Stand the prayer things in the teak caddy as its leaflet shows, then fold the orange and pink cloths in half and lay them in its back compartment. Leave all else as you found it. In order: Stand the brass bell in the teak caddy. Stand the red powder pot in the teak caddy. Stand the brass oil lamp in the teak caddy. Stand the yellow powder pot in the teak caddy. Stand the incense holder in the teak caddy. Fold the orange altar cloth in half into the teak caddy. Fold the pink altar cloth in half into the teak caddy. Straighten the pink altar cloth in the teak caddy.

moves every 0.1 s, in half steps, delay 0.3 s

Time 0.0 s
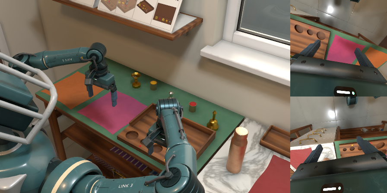C537 R514700429500600500416500554110e516639354 L454697506500600500416500554110e381657512

hold
E510491
E535470
E564446
E583430
E579433
E555453
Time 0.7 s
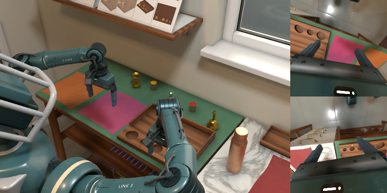C537 R514700429500600500416500554110e516639354 L454697506500600500416500554110e381657512

hold
hold
hold
hold
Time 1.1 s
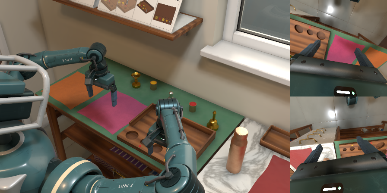C537 R514700429500600500416500554110e516639354 L454697506500600500416500554110e381657512

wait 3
R502500499
R502500496500502500500
R506500494501504502500
R510500489503506501500e497506485
R512500485503508501500e496508479
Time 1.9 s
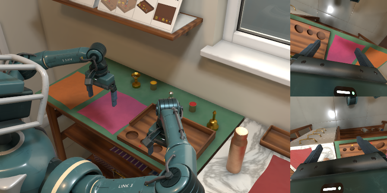C537 R514700429500600500416500554110e516639354 L454697506500600500416500554110e381657512

R511500481503510501500e495512474
R513502480504512502500e496518472
R515502479505514504500e496522469
R515504476505514504500e496524469
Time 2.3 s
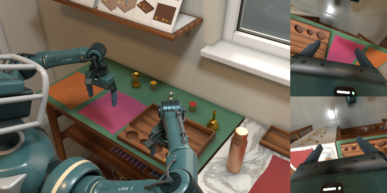C537 R516700427500600502418499557110e515641351 L454697506500600500416500554110e381657512

R512508475504514507500e496528469
R509510477504514507500e499536469
R509514480505514508500e500540471
R504516483505514508500e500540474
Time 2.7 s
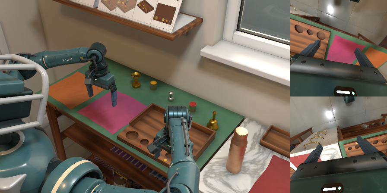C537 R519701422498600505424495565110e515645345 L454696506500600500416500554110e381657512

R500520488507512510500e503548479
R496522493507508510500e505554482
R493522500507506510500e508552490
R487522506505504511500e511554495
